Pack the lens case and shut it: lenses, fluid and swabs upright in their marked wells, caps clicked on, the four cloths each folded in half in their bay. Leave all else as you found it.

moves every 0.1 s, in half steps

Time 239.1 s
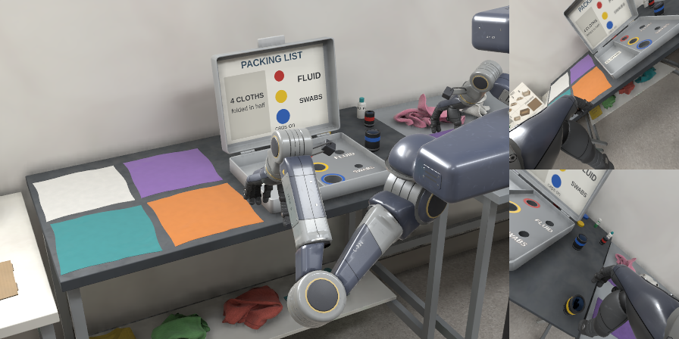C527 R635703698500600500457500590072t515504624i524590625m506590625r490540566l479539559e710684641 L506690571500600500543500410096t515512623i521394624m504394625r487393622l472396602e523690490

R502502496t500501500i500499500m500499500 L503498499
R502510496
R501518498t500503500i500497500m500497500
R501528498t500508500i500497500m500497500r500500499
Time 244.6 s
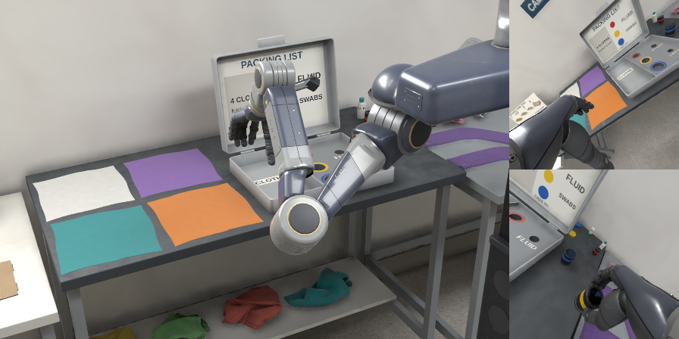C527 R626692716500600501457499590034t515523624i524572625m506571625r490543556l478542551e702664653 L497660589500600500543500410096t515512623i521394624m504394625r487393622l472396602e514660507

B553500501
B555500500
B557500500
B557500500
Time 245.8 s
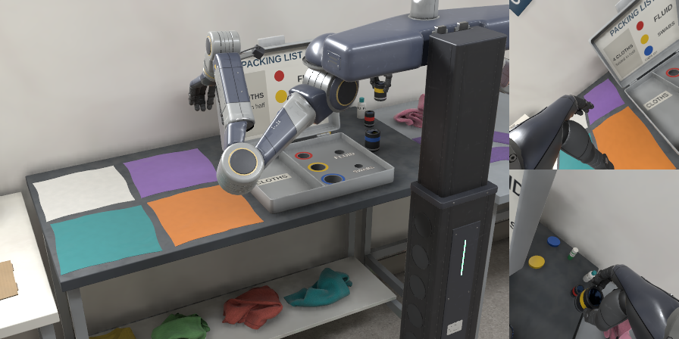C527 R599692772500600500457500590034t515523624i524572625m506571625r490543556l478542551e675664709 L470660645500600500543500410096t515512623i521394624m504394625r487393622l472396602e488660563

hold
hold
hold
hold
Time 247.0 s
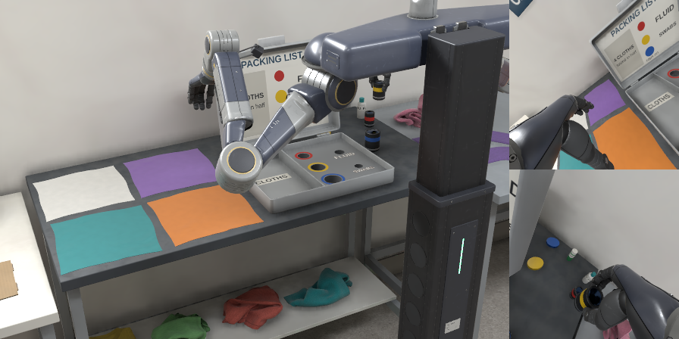C527 R598692772500600500456500590034t516524624i524573626m506572625r490543556l478542551e675664710 L470660646500600500543500410096t515512623i521394624m504394625r487393622l472396602e487659564

R493500449500490500500
R492498436500488500500
R488500425500488500500
R485500422500486500500e511510483
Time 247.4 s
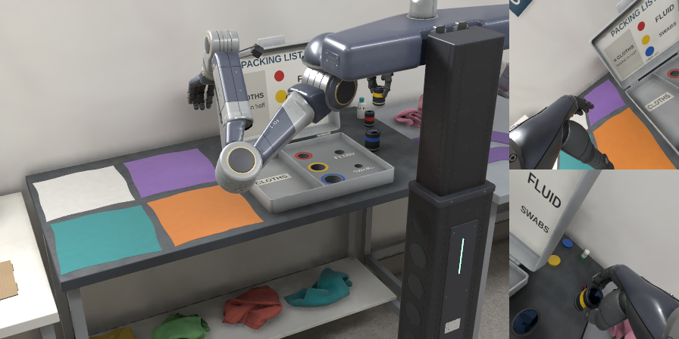C527 R596692759500600501449499586034t516524624i524573626m506572625r490543556l478542551e677667706 L470660646500600500543500410096t515512623i521394624m504394625r487393622l472396602e487659564

R481502422498486499500e509506489
R479502426498486499500e503508493
R476502429498486499500e498510495
R472502432499486502500t501520494i498487497e492508499
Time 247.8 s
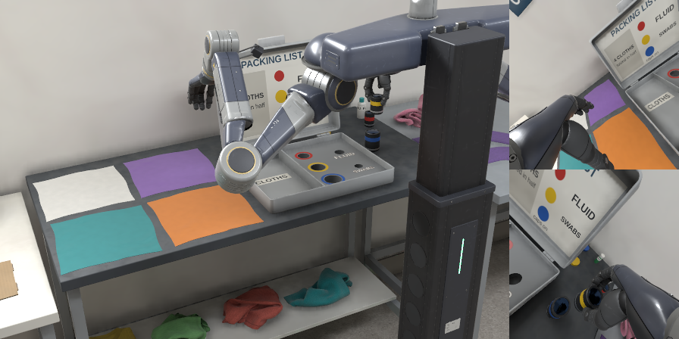C527 R591692742500600500440500580034t516524624i524573626m506572625r490543556l478542551e678669703 L470660646500600500543500410096t515512623i521394624m504394625r487393622l472396602e487659564

R468502437500484500500
R465504440500486500500
R462504441498488499500
R457504443498488499500
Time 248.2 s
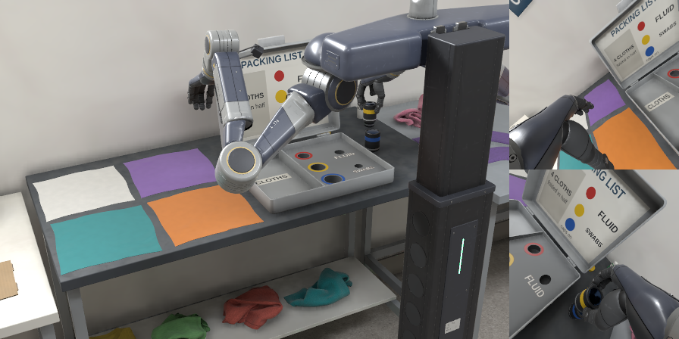C527 R583694728500600500432500573034t516524624i523573626m506572625r490543556l478542551e674671706 L470660646500600500543500410096t515512623i521394624m504394625r487393622l472396602e487659564

R449504441500490500500
R442504441499492502500e445504533
R439504439499492502500e433502535
R437506439500492500500e422504535
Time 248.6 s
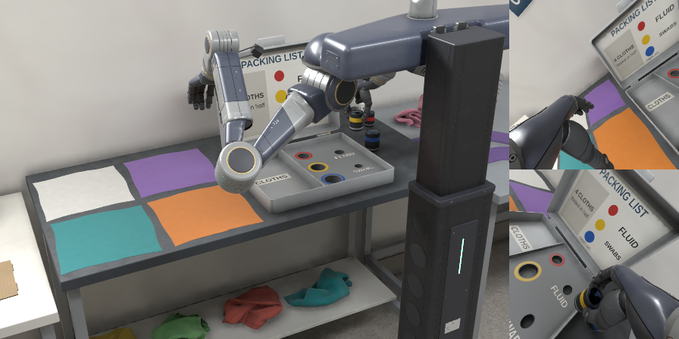C527 R570695716500600500427500568034t516524624i523573626m506572625r490543556l478542551e662672713 L470660646500600500543500410096t515512623i521394624m504394625r487393622l472396602e487659564

R435508438500492500500e416504530
R434508441500492500500t500520494i499488497e414502522
R436508445499490502500e418502513
R440510451499492502500e425504507
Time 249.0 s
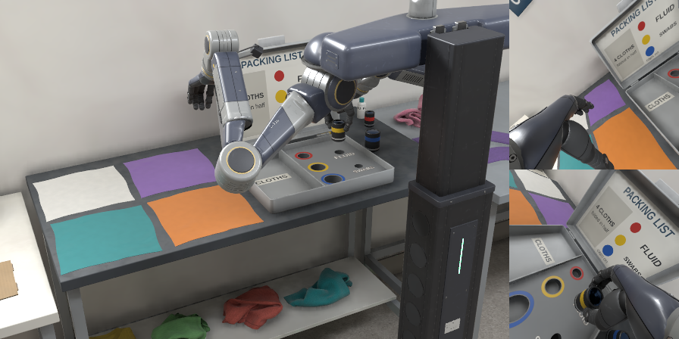C527 R555697702500600500422500563033t515524624i524572625m506572625r490543556l478542551e643673718 L470660646500600500543500410096t515512623i521394624m504394625r487393622l472396602e487659564

R448514458502492501500e434502502
R455516463502492501500e448502500
R464518472499492502500
R475524481499492502500
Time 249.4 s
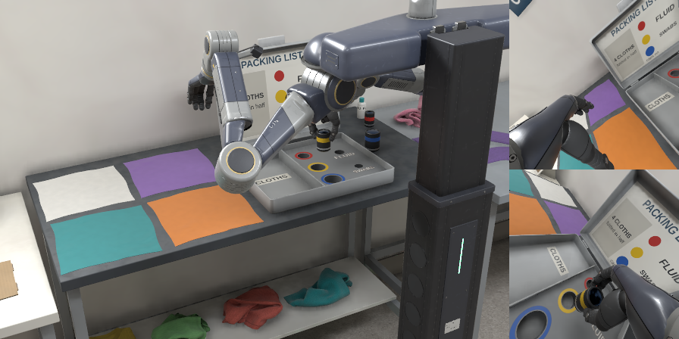C527 R544701695500600500419500558033t514524624i524572625m506572625r490543556l478542551e631674718 L470660646500600500543500410096t515512623i521394624m504394625r487393622l472396602e487659564

R485536489
R492546492
R495540496
R499528497
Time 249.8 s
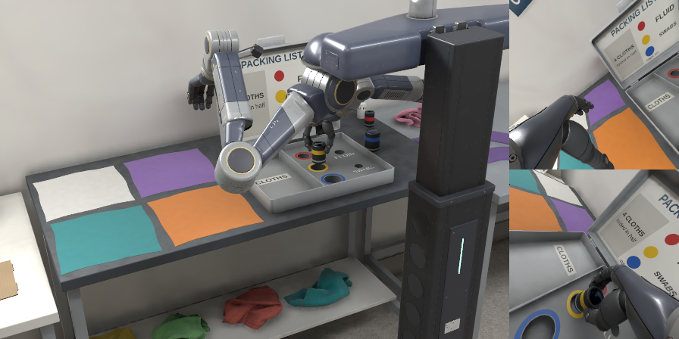C527 R541710693500600500418500557033t514524624i524572625m506572625r490543556l478542551e631678715 L470660646500600500543500410096t515512623i521394624m504394625r487393622l472396602e487659564

R503512499
R503502499e500496504
hold
Rt503520495m500491497
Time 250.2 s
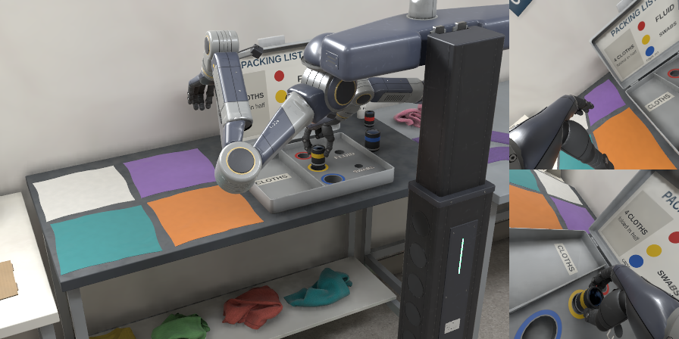C527 R541712693500600500418500557033t514524624i524572625m506572625r490543556l478542551e631678715 L470660646500600500543500410096t515512623i521394624m504394625r487393622l472396602e487659564

hold
R504502500
R504508500
R503510499
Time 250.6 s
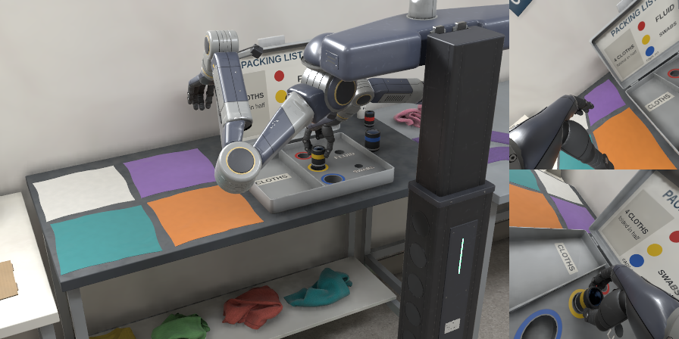C527 R541713693500600500418500557034t515523624i524572625m506571625r490543556l478542551e632678715 L470660646500600500543500410096t515512623i521394624m504394625r487393622l472396602e487659564

R501508498
R502508501
R503508499
R503508499
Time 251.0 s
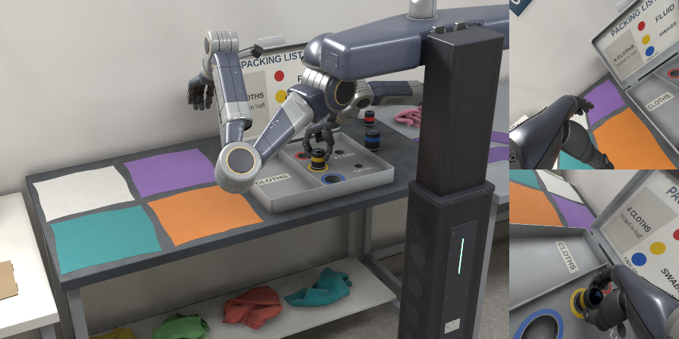C527 R541715693500600500418500557034t515523624i524572625m506571625r490543556l478542551e632679714 L470660646500600500543500410096t515512623i521394624m504394625r487393622l472396602e487659564

R503508499
R503508499
R503508499
R503508499
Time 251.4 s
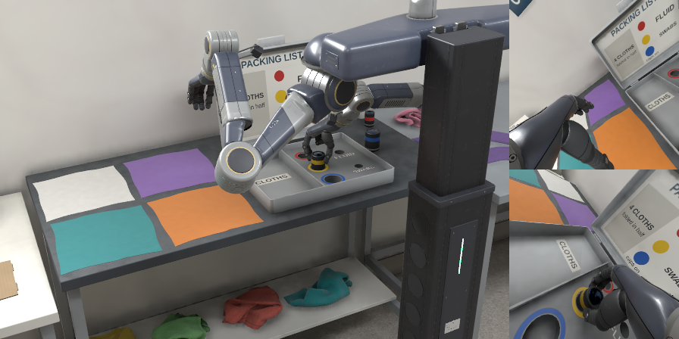C527 R541717693500600500418500557034t515523624i524572625m506571625r490543556l478542551e633680713 L470660646500600500543500410096t515512623i521394624m504394625r487393622l472396602e487659564

R504508500
R504510500
R503510499
R503508499
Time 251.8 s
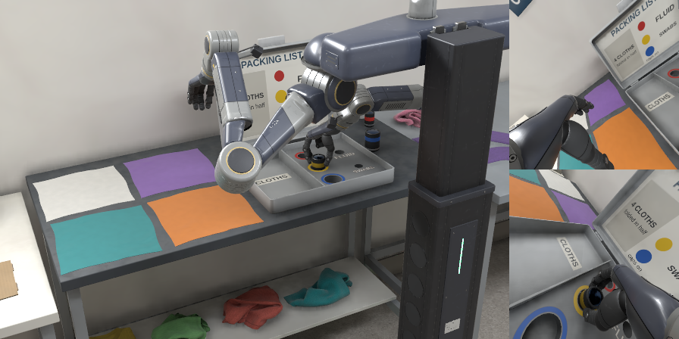C527 R541720693500600500418500557034t515523624i524572625m506571625r490543556l478542551e634681712 L470660646500600500543500410096t515512623i521394624m504394625r487393622l472396602e487659564

R503506499
R503506499
R503498499
hold
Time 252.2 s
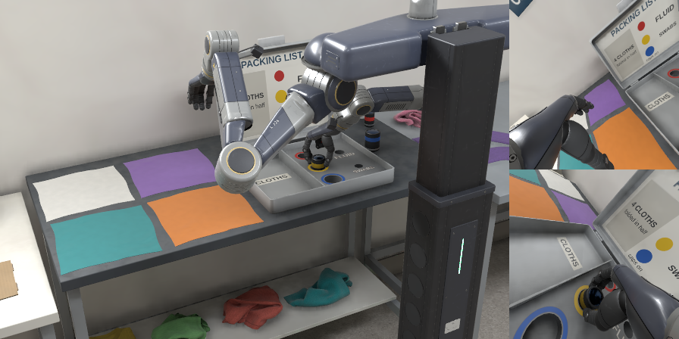C527 R541720693500600500418500557033t515523624i524572625m506571625r490543556l478542551e634681712 L470660646500600500543500410096t515512623i521394624m504394625r487393622l472396602e487659564

hold
hold
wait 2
Rt501516496i499492498m500494498
Rt500505499i500497499m500498499
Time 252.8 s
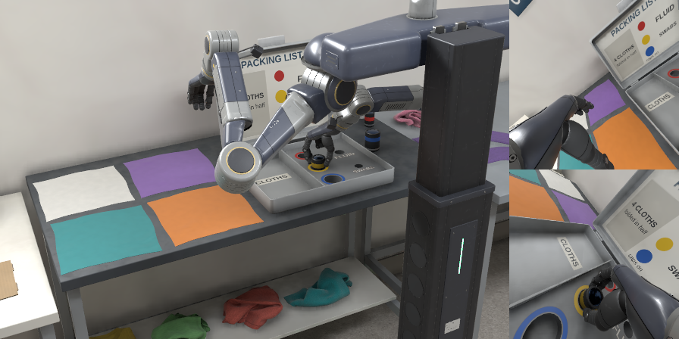C527 R541720693500600500418500557034t515523624i524572625m506571625r490543556l478542551e634681712 L470660646500600500543500410096t515512623i521394624m504394625r487393622l472396602e487659564

Rt500499500i500501500m500501500
Rt500498500i500502500m500502500
Rt500497500i500503500m500503500
Rt500496500i500504500m500504500
Rt500490500i500509500m500509500r500498504l501498502
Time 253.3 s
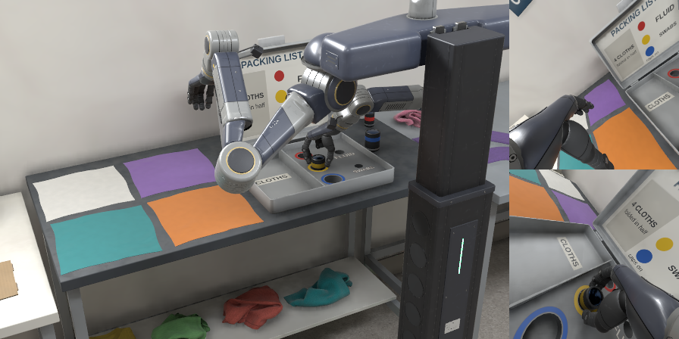C527 R541720693500600500418500557042t515519624i524577625m506576625r490543556l478542551e634681712 L470660646500600500543500410096t515512623i521394624m504394625r487393622l472396602e487659564

Ri499506500r500499504l500499503
Rm500505500r500498507l501498506
Rl500499503
Rr500500504
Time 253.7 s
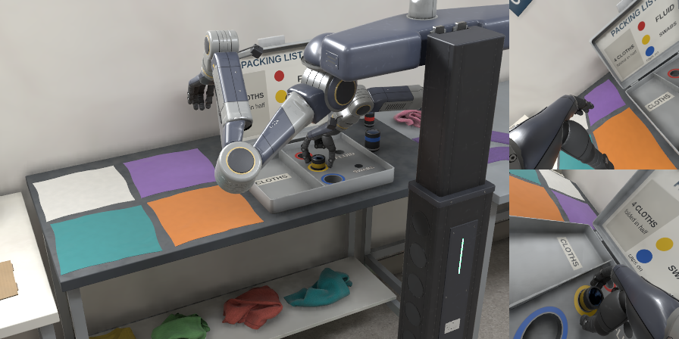C527 R541720693500600500418500557056t515511624i523582625m506582625r490541563l478540556e634681712 L470660646500600500543500410096t515512623i521394624m504394625r487393622l472396602e487659564

Rr500500502l500500502
Rr500500502
hold
Rr500500502l500500502
R503498499i500501500m500501500
R503484499
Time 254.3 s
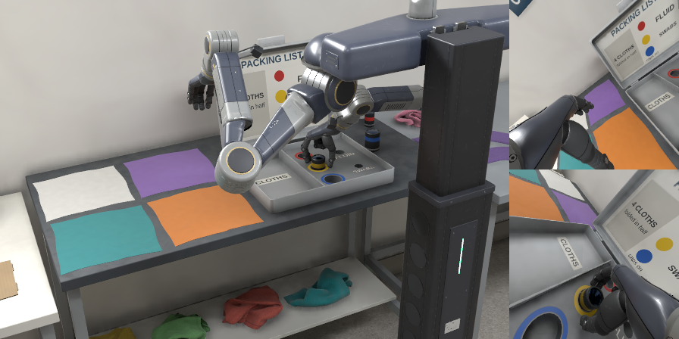C527 R541719693500600500418500557057t515511624i523582625m506582625r490541566l478540559e634681712 L470660646500600500543500410096t515512623i521394624m504394625r487393622l472396602e487659564

R503466499t500499500l501499501
R503454499
R504448502t500498500i500502500m500502500
R513452510500504500500
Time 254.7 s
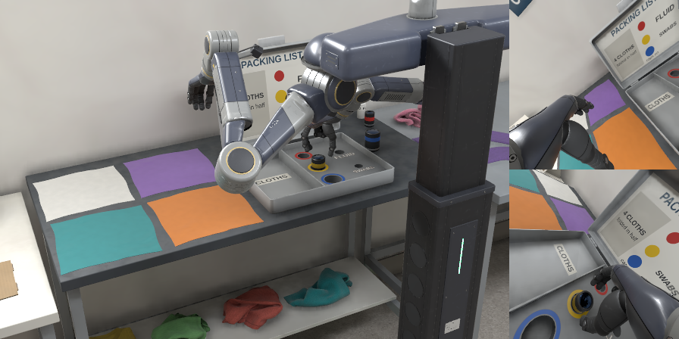C527 R542709693500600500418500557059t515510624i523584625m506584625r490541566l479539560e631679714 L470660646500600500543500410096t515512623i521394624m504394625r487393622l472396602e487659564

R527460524500506500500t500497500i500503500m500503500e514482513
R544466540500506500500e540482513
R556472552500508500500t500497500i500503500m500503500e560486508
R557482555500508500500
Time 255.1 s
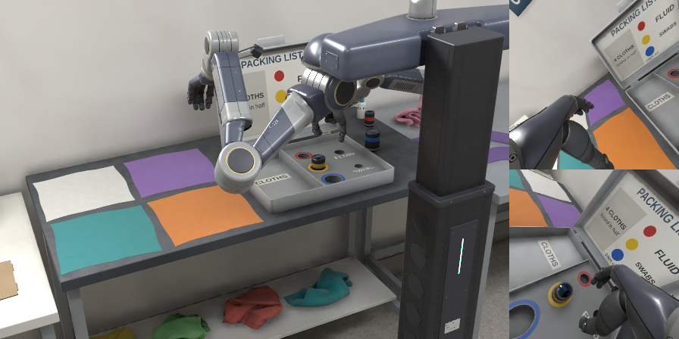C527 R551702703500600500421500562065t515507624i523587625m506587625r490541566l479539560e640675717 L470660646500600500543500410096t515512623i521394624m504394625r487393622l472396602e487659564

R556492552501508498500
R555498549501508498500
R553500549500510500500
R554502551500510500500e564494482
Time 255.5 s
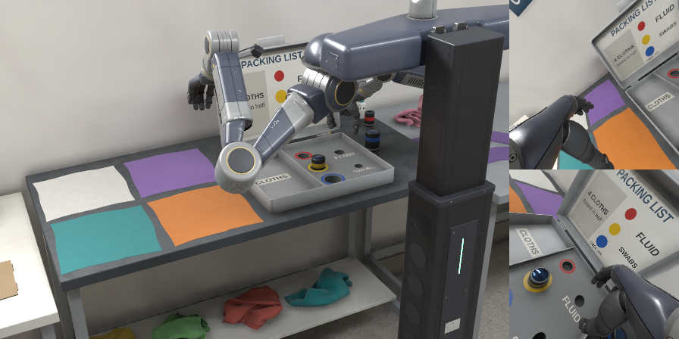C527 R563702714500600500426500567066t515506624i523587625m506588625r490541566l479539560e654675713 L470660646500600500543500410096t515512623i521394624m504394625r487393622l472396602e487659564

R554502551500510500500e562490481
R554502551500510500500e558492477
R555504549500510500500t500499500i500501500e552494474
R554506547500510500500
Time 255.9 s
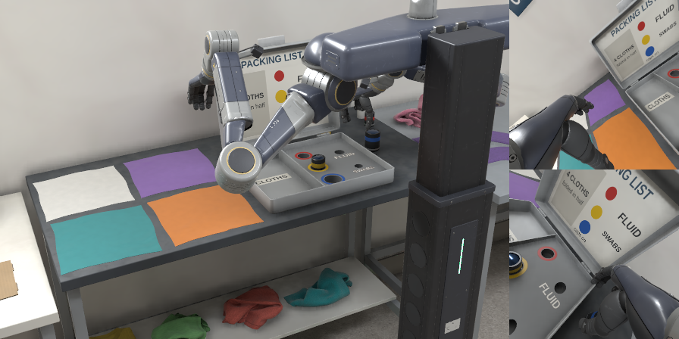C527 R575703726500600500431500572067t515506624i523588625m506588625r490541566l479539560e668674708 L470660646500600500543500410096t515512623i521394624m504394625r487393622l472396602e487659564

R551506543500510500500
R550508541500508500500
R547514537500506500500
R541534531
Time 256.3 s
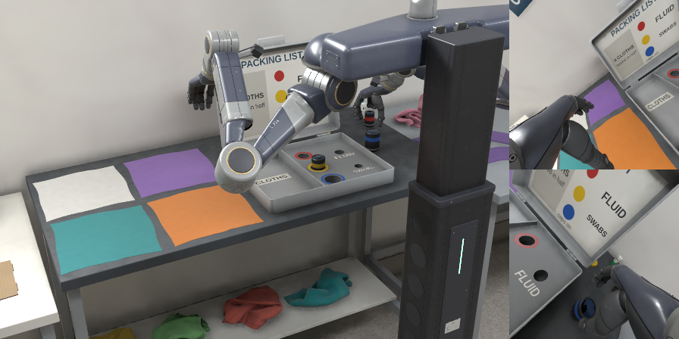C527 R585706735500600500435500576068t515506624i523588625m506588625r490541566l479539560e677674701 L470660646500600500543500410096t515512623i521394624m504394625r487393622l472396602e487659564

R532550522t500501500i500499500m500499500e526508465
R519552510e514510473
R507546503t500502500e504514480
R501536498i500499500
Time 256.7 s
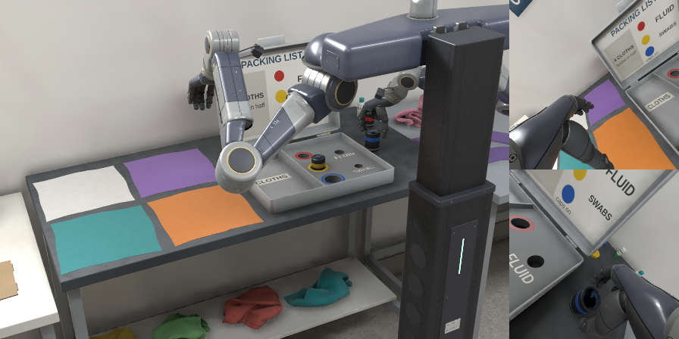C527 R588717737500600500435500576066t515507624i523587625m506587625r490541566l479539560e680676695 L470660646500600500543500410096t515512623i521394624m504394625r487393622l472396602e487659564

R501524498t500501500i500499500
R501512498
hold
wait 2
Rt500509500i500491500m500492500
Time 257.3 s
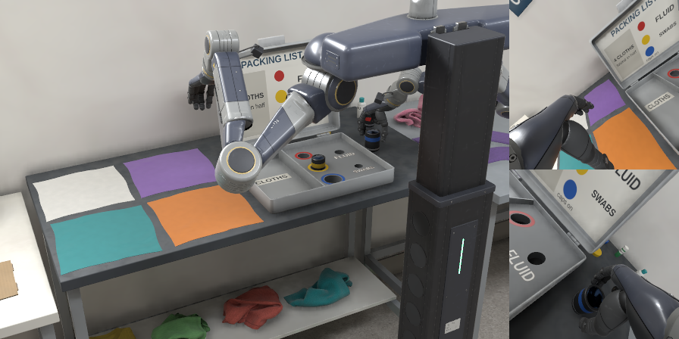C527 R588720737500600500435500576065t515507624i523587625m506587625r490541566l479539560e680678693 L470660646500600500543500410096t515512623i521394624m504394625r487393622l472396602e487659564

Rt500513500i500487500m500488500
Rt500512500i500488500m500488500
Rt500501500i500499500m500499500
Rt500505499i500499499m500500499r500500498l500501499
Rt501514497i499495499m500496498r500500497l501500497
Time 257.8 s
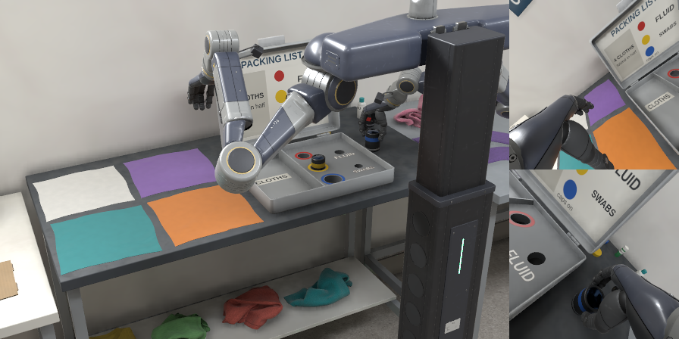C527 R588720737500600500435500576046t515517624i524577625m506577625r490541566l479539560e680678693 L470660646500600500543500410096t515512623i521394624m504394625r487393622l472396602e487659564

Rt501522496i499489499m500490498
Rt501519496i499488498r500500497l501500497
Rt501519496i499487498m500490498r500500497l501500497
Ri499487498m500490498
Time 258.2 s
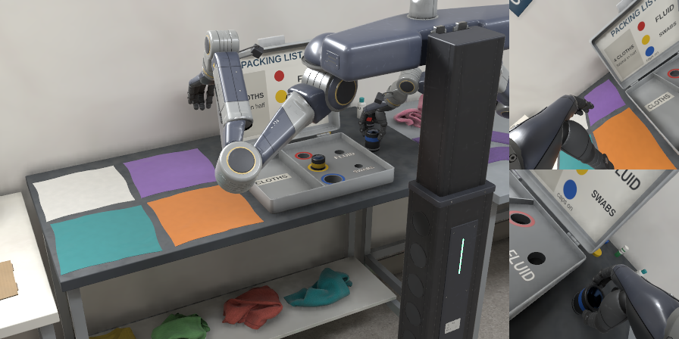C527 R588720737500600500435500576041t515520624i524576625m506575625r490541562l479539556e680678693 L470660646500600500543500410096t515512623i521394624m504394625r487393622l472396602e487659564

Rr500500497l500500498
Rt502520496r500500497l500500498
hold
Rr500501497l500501498
hold
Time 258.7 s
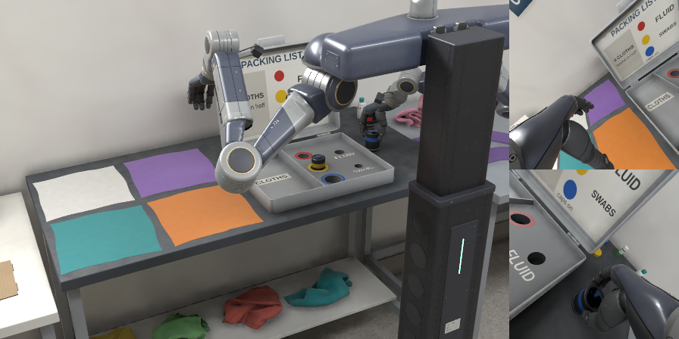C527 R588720737500600500435500576041t515519624i524575625m506574625r490540559l479539553e680678693 L470660646500600500543500410096t515512623i521394624m504394625r487393622l472396602e487659564

R501492498
R503478499
R501460498i498489498r499501499l500501499
R499446497
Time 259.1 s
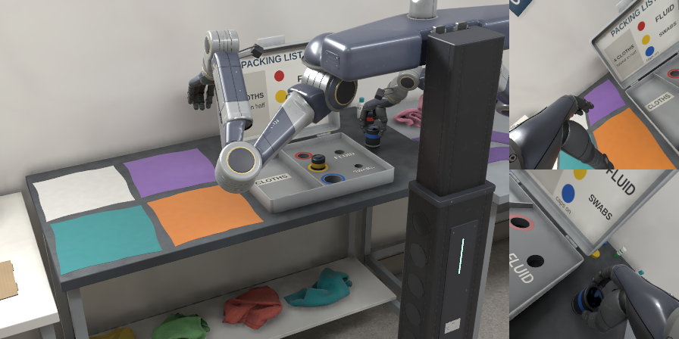C527 R588715737500600500435500576041t515519624i524575625m506575625r490541557l479540552e680676695 L470660646500600500543500410096t515512623i521394624m504394625r487393622l472396602e487659564

R495440487500496500500
R485436468500494500500e493476532
R477444451500492500500i499489498r500501499l500501500e486480533
R472462443500492500500e479492528
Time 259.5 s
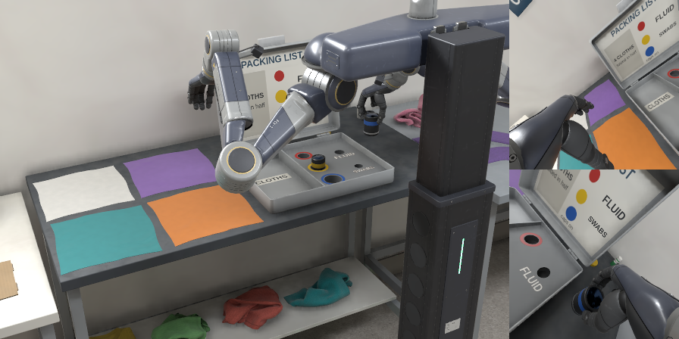C527 R585702731500600500432500573041t515519624i524575625m506575625r490542556l478541551e678672701 L470660646500600500543500410096t515512623i521394624m504394625r487393622l472396602e487659564

R469478439500492500500e473500523
R467490440500490500500e469506522
R466498438500490500500e465510520
R465500435500490500500e458512521
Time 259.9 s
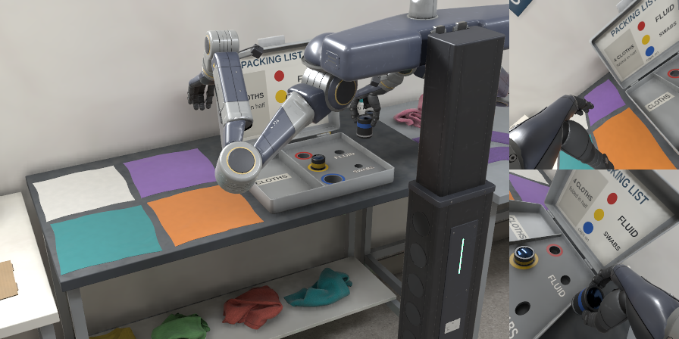C527 R578700718500600500427500569041t515519624i524575625m506575625r490543556l478542551e672673706 L470660646500600500543500410096t515512623i521394624m504394625r487393622l472396602e487659564

R463500432500490500500e450512525
R460500431500490500500e442512525
R460498431500490500500e433512524
R461500429500492500500e428512522
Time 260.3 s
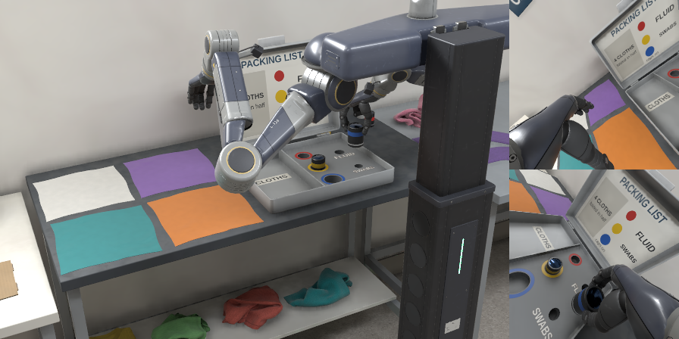C527 R569700703500600500422500563041t515519624i524575625m506575625r490543556l478542551e659676711 L470660646500600500543500410096t515512623i521394624m504394625r487393622l472396602e487659564

R460500431500492500500
R461500433500490500500
R464500437499490502500
R465500440499490502500
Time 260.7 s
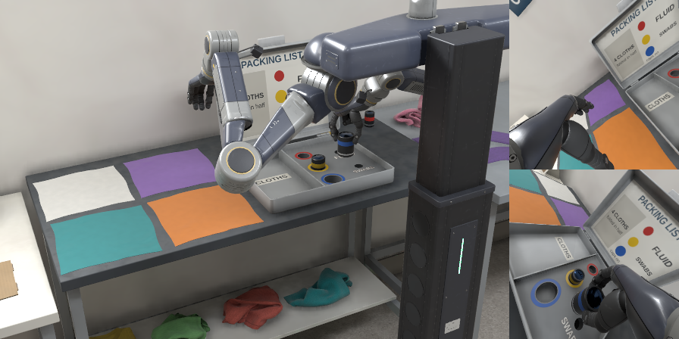C527 R559700688500600500418500557041t515519624i524575625m506575625r490543556l478542551e642679714 L470660646500600500543500410096t515512623i521394624m504394625r487393622l472396602e487659564

R467504445500490500500
R471510451500492500500e444504498
R476520459499494502500e463504495
R483536469499494502500
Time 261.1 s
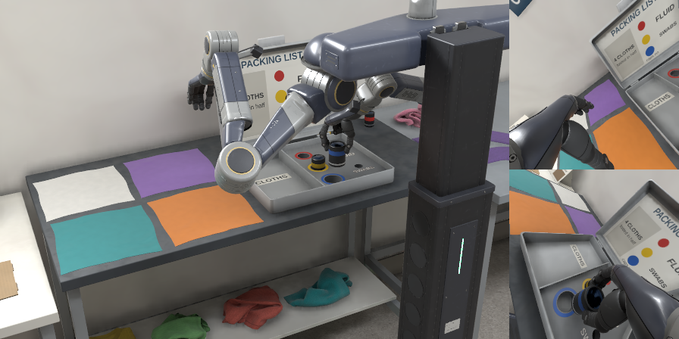C527 R552703677500600500415500552041t515519624i524575625m506575625r490543556l478542551e630680713 L470660646500600500543500410096t515512623i521394624m504394625r487393622l472396602e487659564

R489538476
R494530484500496500500
R498518490
hold
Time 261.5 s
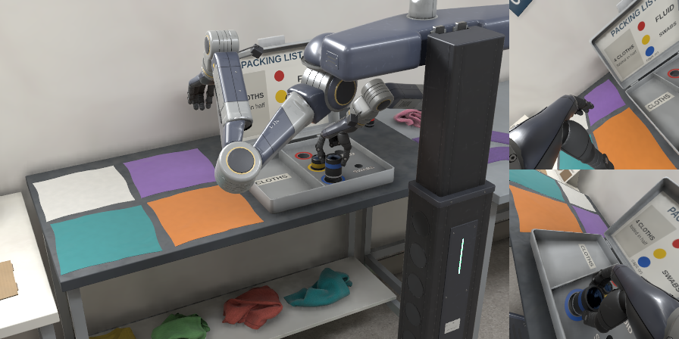C527 R550710673500600500413500549041t515519624i524575625m506575625r490543556l478542551e629682711 L470660646500600500543500410096t515512623i521394624m504394625r487393622l472396602e487659564

hold
hold
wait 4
R504502500
R504506500
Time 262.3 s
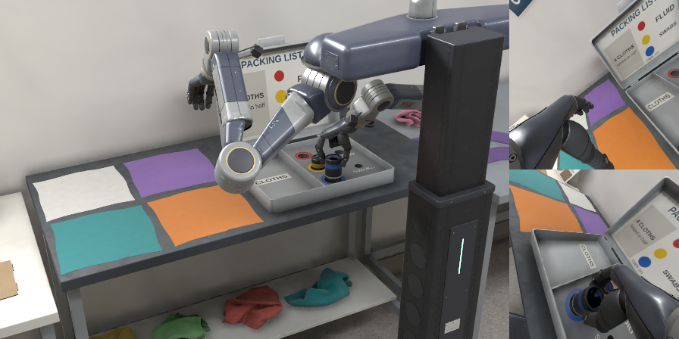C527 R550711673500600500413500549041t515519624i524575625m506575625r490543556l478542551e629683711 L470660646500600500543500410096t515512623i521394624m504394625r487393622l472396602e487659564

R502508501
R502508501
R503510499
R503510499
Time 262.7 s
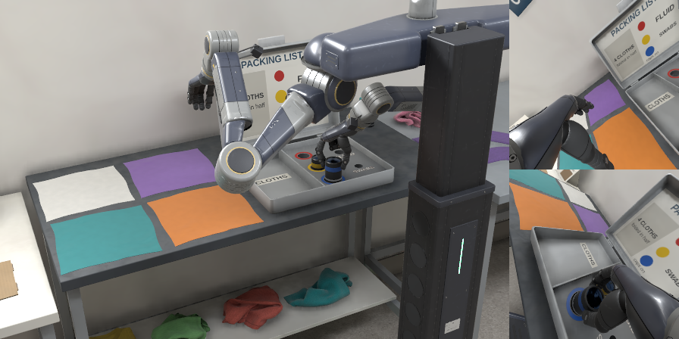C527 R550713674500600500413500549041t515519624i524575625m506575625r490543556l478542551e631683710 L470660646500600500543500410096t515512623i521394624m504394625r487393622l472396602e487659564

R503508499
R503508499
R503510499
R503510499
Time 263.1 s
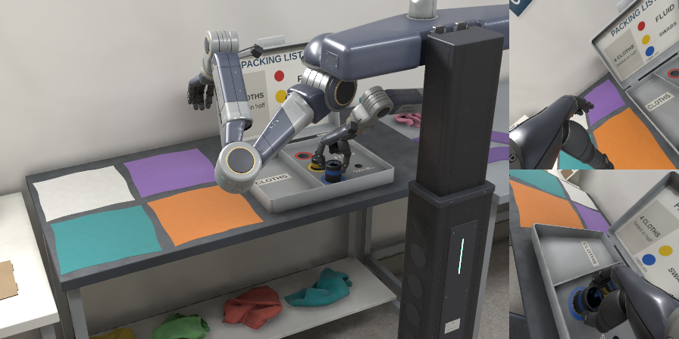C527 R550716674500600500413500549041t515519624i524575625m506575625r490543556l478542551e632684710 L470660646500600500543500410096t515512623i521394624m504394625r487393622l472396602e487659564

R503508499
R503508499t503521495e501496503
R503510499
R503510499
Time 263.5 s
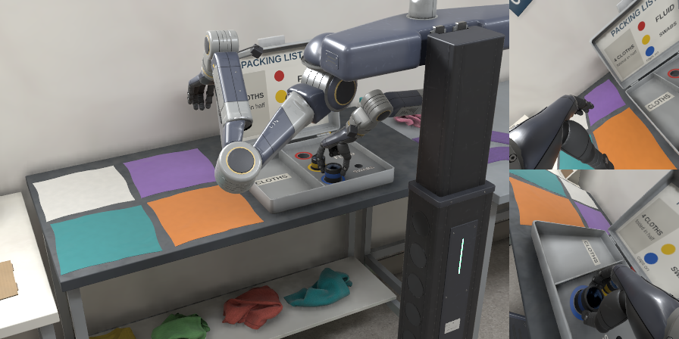C527 R550718674500600500413500550041t516519624i524575625m506574625r490543556l478542551e633683710 L470660646500600500543500410096t515512623i521394624m504394625r487393622l472396602e487659564

R503506499
R503498499
hold
hold
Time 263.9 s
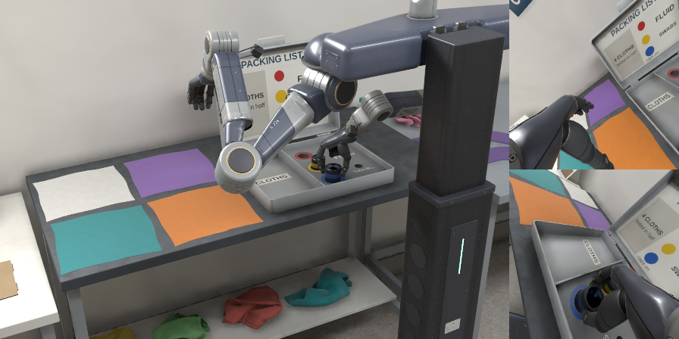C527 R550718674500600500413500550041t517519624i524575625m506574625r490543556l478542551e633684710 L470660646500600500543500410096t515512623i521394624m504394625r487393622l472396602e487659564

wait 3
R503500499t500515497i499492499m500494498
Rt500504500i500498500m500498500
Rt500499500i500501500m500501500
Rt500498500i500502500m500502500
Rt500497500i500504500m500504500
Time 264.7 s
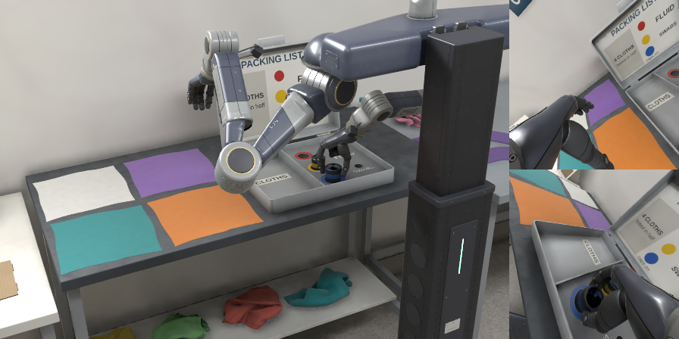C527 R550718674500600500413500549045t516517624i524577625m506576625r490543556l478542551e633684710 L470660646500600500543500410096t515512623i521394624m504394625r487393622l472396602e487659564

Rt500496500i500505500m500505500r500500501
Rt499493500i500506500m500507500r500498503l500500503
Rt499495500m500505500r500498506l501498505
Rr500499504l501497504
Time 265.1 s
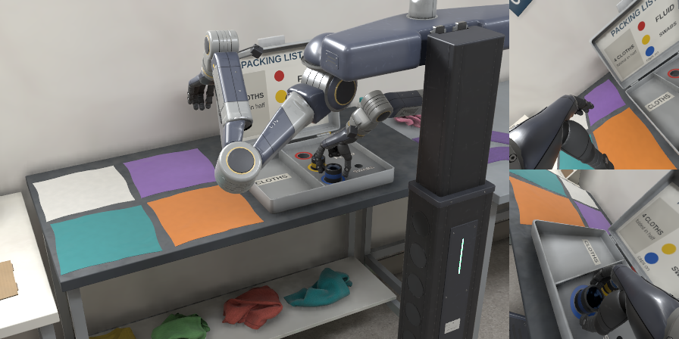C527 R550718674500600500413500549058t516511624i524583625m507583625r490541560l478541555e633684710 L470660646500600500543500410096t515512623i521394624m504394625r487393622l472396602e487659564

Rr500500502l501498504
Rr500500502l500500503
hold
Rr500500502l500500502
Rr500500502
